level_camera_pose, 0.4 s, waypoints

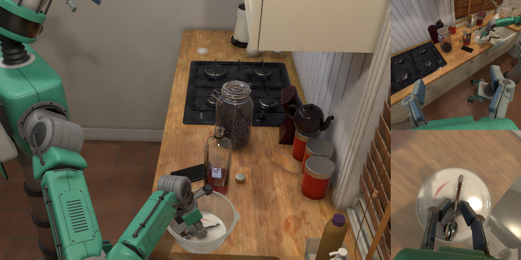R 11 975 789, 33 93 14, 40 0 -91, 23. L -406 523 1467, 69 56 -46, -48 -12 -87, 116. Base. Camera 996, 0 60 80, 100 1 0
R503744447533593514540500409023 L399631617569556454452488413116 B500500500

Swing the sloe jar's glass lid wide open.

R504716450533593515543500410023
